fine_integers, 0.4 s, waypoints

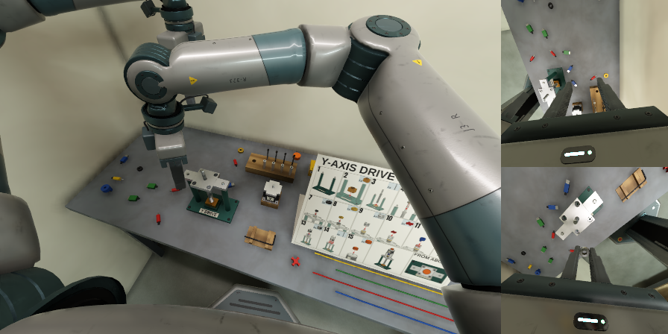R 380 234 1012, -7 12 -99, -87 -50 0, 23. L 624 252 1106, 0 0 -100, 99 -16 0, 60. Base. Head 9 50. Camera 132 14 1397, 63 10 -77, 15 -99 0
38043,23438,101201,-26562,15321,1899,2259,62394,25190,110611,23904,20360,-46,5984,0,0,0,1513,8721

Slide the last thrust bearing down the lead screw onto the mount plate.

43486,19833,102990,-26591,15333,1896,0,62411,25167,110610,23903,20360,-44,5984,3,4,-1,1513,8697
